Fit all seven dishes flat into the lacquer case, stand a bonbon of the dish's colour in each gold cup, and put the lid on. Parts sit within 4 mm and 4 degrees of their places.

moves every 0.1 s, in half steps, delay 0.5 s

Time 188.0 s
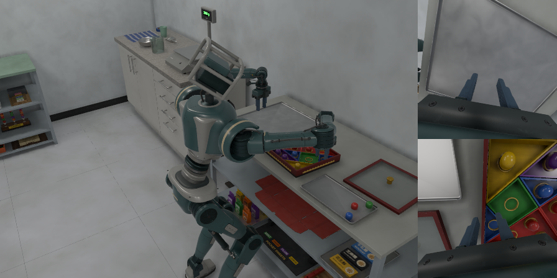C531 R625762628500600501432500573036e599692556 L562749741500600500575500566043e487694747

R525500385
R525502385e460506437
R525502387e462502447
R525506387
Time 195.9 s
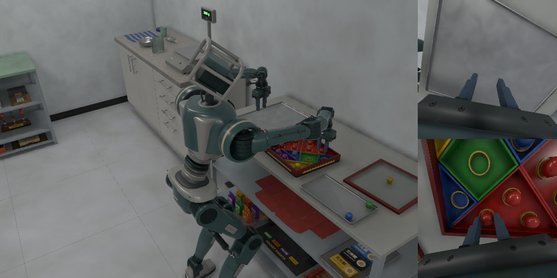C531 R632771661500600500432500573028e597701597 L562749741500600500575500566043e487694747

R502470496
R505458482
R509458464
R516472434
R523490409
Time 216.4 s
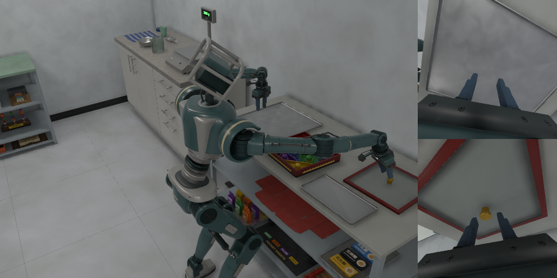C531 R689763594539592505483502599042e600701561 L562749741500600500575500566043e487695747

hold
R504498506
R508496512
R512498514500498500500
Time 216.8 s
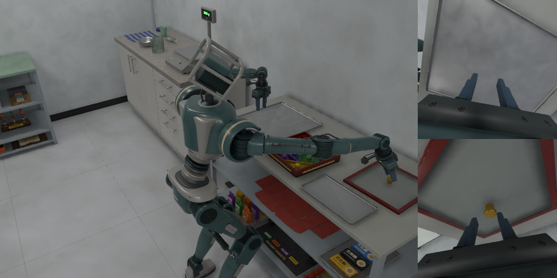C531 R692765592542591505488500599042e600703563 L562749741500600500575500566043e487695747

R510502512
R506502508500498500500
R502500504
hold
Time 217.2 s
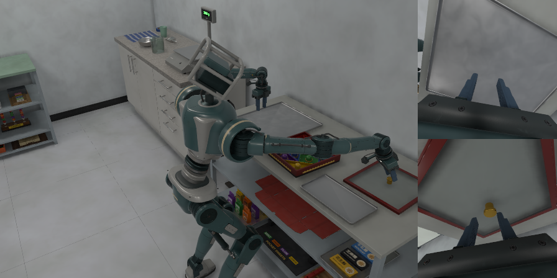C531 R693764592542591505488500599042e600703563 L562749741500600500575500566043e487695747

hold
R500512500
R500524500
R500532500
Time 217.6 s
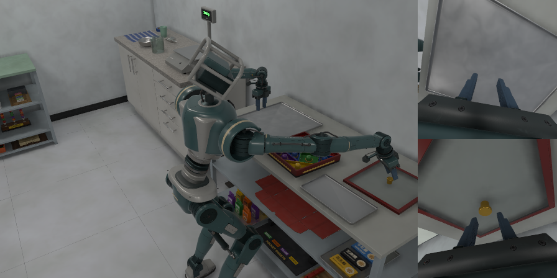C531 R695764595542591506487500599042e601704570 L562749741500600500575500566043e487695747

R500530500
R500526502
R500522500
R500512500
hold
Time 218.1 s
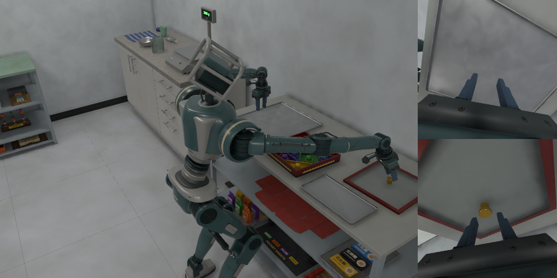C531 R695767595542591506487500599042e600707571 L562749741500600500575500566043e487695747

hold
R500500500500500502476
hold
R500502502500500500500
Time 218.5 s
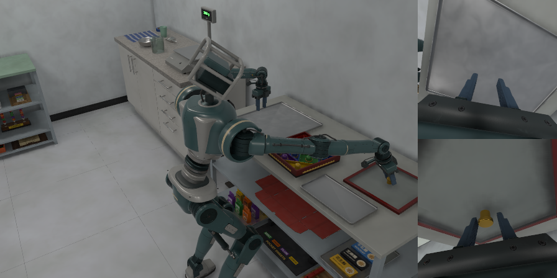C531 R695772595542591506487500599042e600709573 L562749741500600500575500566043e487695747

R500500500
hold
hold
R500486500
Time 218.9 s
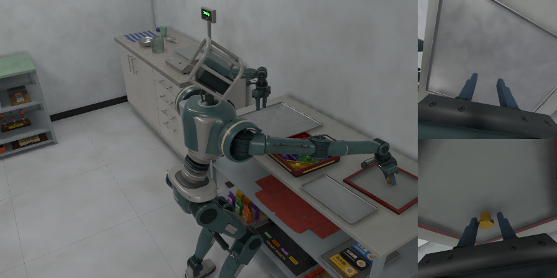C531 R695773595541591506487500599040e600710574 L562749741500600500575500566043e487695747

R500468500
R502448500
R500436500
R498434504
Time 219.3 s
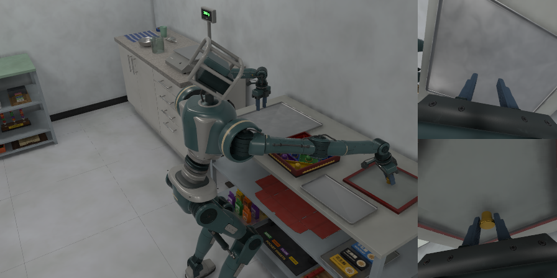C531 R695773595541591506487500599029e600710574 L562749741500600500575500566043e487695747

R490438510
R469454525
R447472542500502500500
R424488556500504500500e491460450
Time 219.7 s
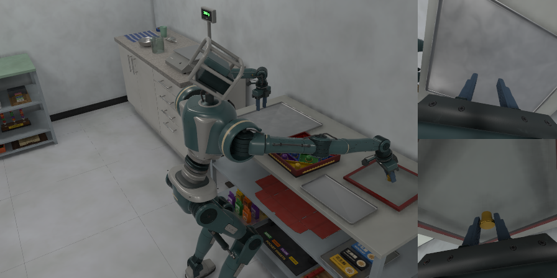C531 R695768595541591506487500599029e601706571 L562749741500600500575500566043e487695747

R414496564
R410500565502502500500
R412500568502502500500
R412500567502504500500
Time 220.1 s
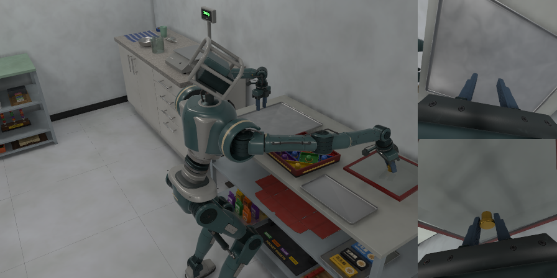C531 R692756597541591505487500599029e600699565 L562749741500600500575500566043e487695747

R412498570
R410498567500502502500
R410498567500502502500
R410498567500504500500e503482532
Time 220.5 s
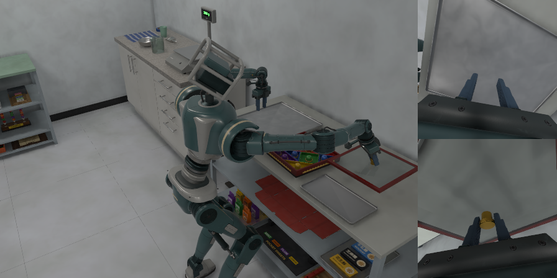C531 R673755611542591504490500600029e598691555 L562749741500600500575500566043e487695747

R412498568
R412498568502502500500
R412500568502502500500
R412500566502504500500
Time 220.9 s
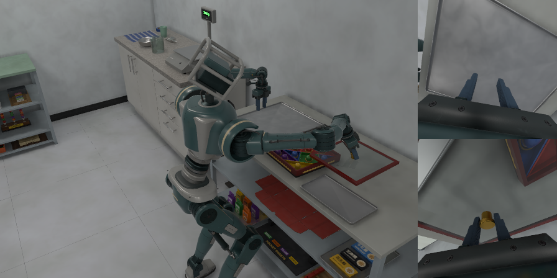C531 R657755623542591503492500600029e598689557 L562749741500600500575500566043e487695747

R410500567e500492564
R412502566500502502500e496490570
R414506564500502502500e494496572
R428512552e492500562
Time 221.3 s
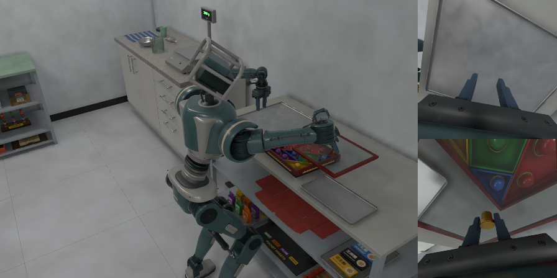C531 R638755636542591502495500600029e599686564 L562749741500600500575500566043e487695747

R443516542502502500500
R461514527
R477508517
R490504508
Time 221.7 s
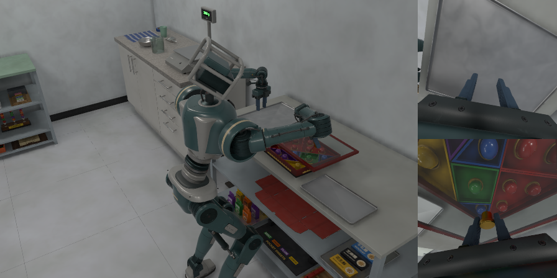C531 R617756651542591501498500600029e599685581 L562749741500600500575500566043e487695747

hold
hold
hold
R500502496498500500500
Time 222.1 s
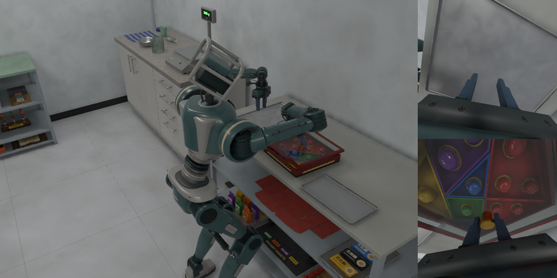C531 R607758659542591501499500600029e598686588 L562749741500600500575500566043e487695747

R500506494
R498508494496500502500
R498506494
hold
R500500498
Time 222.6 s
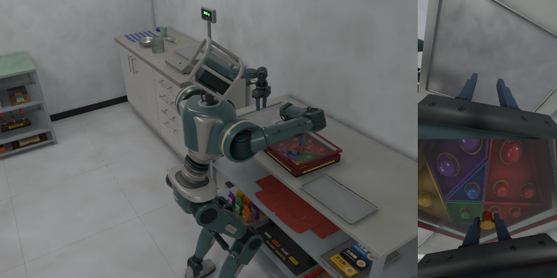C531 R606759660541591501499500600029e598686590 L562749741500600500575500566043e487695747

hold
hold
R500500500
R500504500
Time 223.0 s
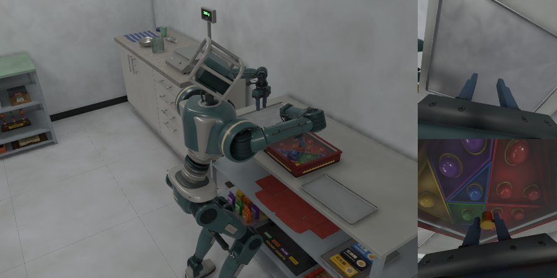C531 R606761658541591499499502600029e598687589 L562749741500600500575500566043e487695747

R500508500
R500508500
R500508500
R498508500
R498510500
R500508500
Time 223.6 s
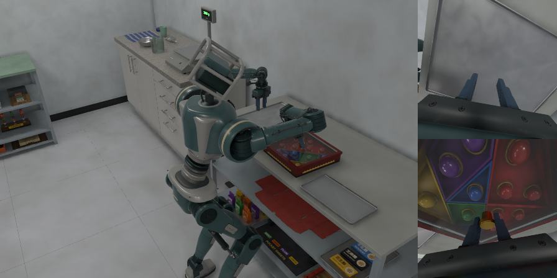C531 R606762658541591499499502600029e598688590 L562749741500600500575500566043e487695747

R500508500
R500508500
R498508500
hold
